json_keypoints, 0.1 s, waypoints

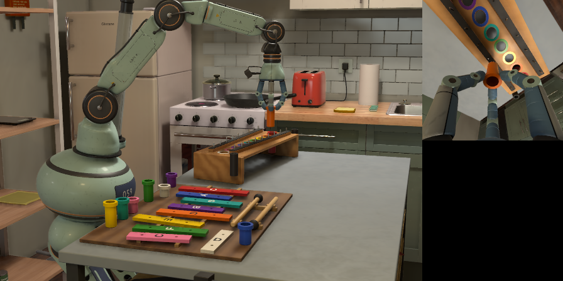R 506 211 205, 0 -1 -100, -20 98 -1, 28, tips 0 -23 146, 20 11 146, -18 10 146. Base. Camera 1011 -1837 483, -33 93 -19, 94 33 -1
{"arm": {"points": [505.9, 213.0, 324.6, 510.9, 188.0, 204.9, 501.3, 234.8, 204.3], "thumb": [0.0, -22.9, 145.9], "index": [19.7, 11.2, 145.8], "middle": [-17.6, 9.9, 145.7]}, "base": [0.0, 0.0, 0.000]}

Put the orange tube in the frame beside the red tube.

{"arm": {"points": [489.8, 258.5, 314.6, 492.8, 242.3, 194.6, 486.2, 274.8, 194.6], "thumb": [0.0, -15.1, 143.0], "index": [11.0, 5.5, 142.0], "middle": [-8.8, 4.1, 141.8]}, "base": [-0.2, -0.1, 0.000]}
